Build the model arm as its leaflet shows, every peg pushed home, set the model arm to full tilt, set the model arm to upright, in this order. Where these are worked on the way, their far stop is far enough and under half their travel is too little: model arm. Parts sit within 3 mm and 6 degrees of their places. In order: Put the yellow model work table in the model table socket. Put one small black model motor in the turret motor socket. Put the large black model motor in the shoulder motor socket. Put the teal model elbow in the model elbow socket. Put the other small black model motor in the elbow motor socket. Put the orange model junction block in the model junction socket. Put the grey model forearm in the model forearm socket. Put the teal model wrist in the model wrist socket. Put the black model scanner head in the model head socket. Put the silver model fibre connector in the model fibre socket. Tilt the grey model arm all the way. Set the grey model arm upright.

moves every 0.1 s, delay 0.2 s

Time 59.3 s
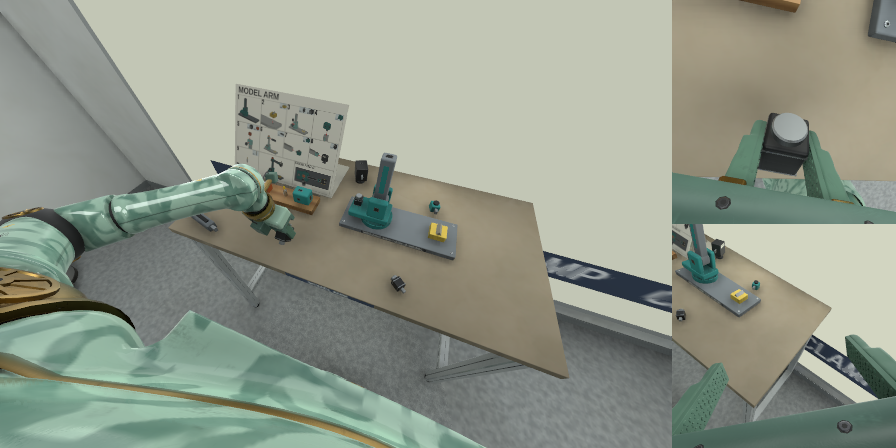C552 R626555246491550586587462532110e598482245 L460626342522596517589488455033e384568299 E521552

L512498499507516504500
L512498500507516504500
L511498499506517505500
L511499499506517505500
L512498499506517504500
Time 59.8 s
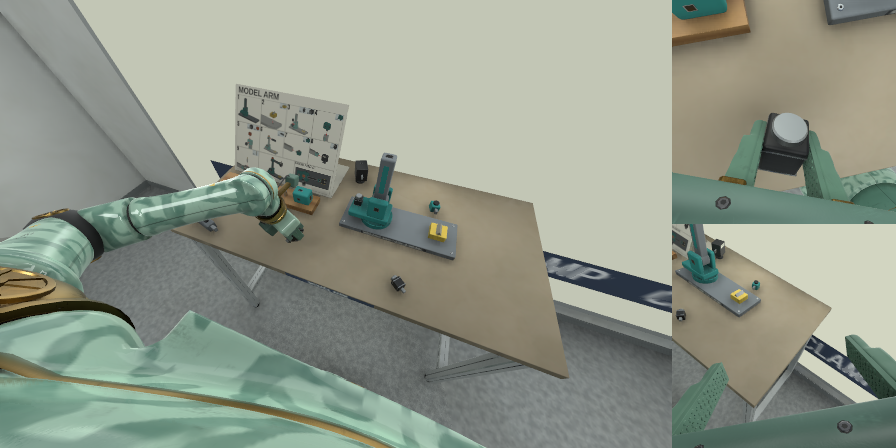C552 R626555246491550586587462532110e598482245 L467625342520595524568504427033e389571301 E521552

L512498498505517505500
L512498498505517505500
L512498499505517504500
L512499499505517504500
L512499499505517505500
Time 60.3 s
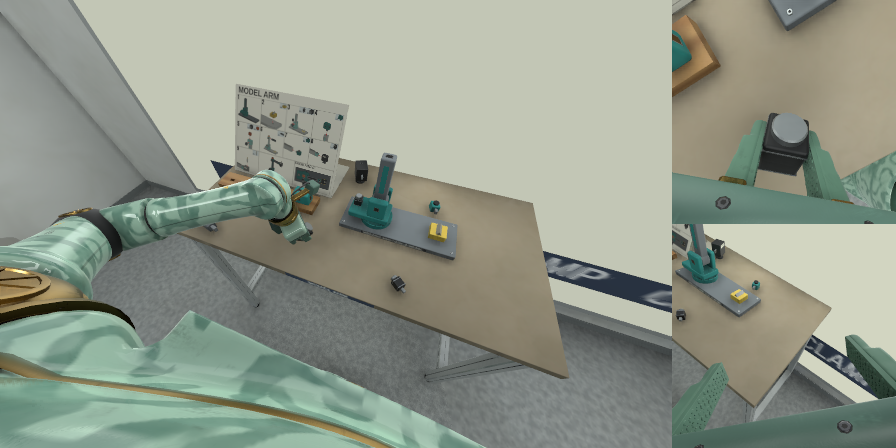C552 R626555246491550586587462532110e598482245 L474624341520594527540517410033e393574304 E521552

L512498498504517505500
L512498498504517504500
L512498499504518504500
L511499498504518505500
L512498498504517505500
